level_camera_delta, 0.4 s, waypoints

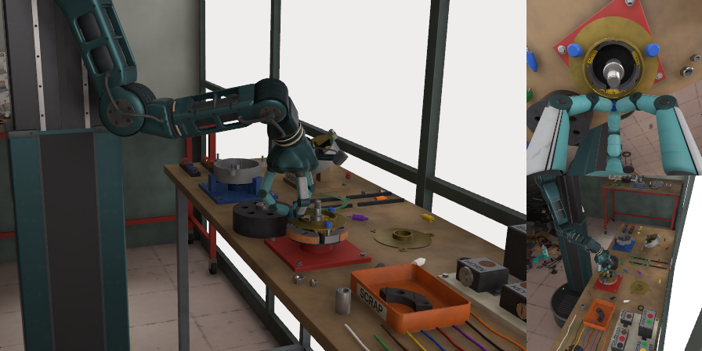R 61 406 1221, 1 100 -1, -63 0 -77, 8, tips 0 -12 136, 10 6 136, -11 7 136. Base. Camera 480, 0 26 97, 100 -2 0

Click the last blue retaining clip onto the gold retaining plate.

R500520500501500500504t500521481i474485471m527485470 B500500500
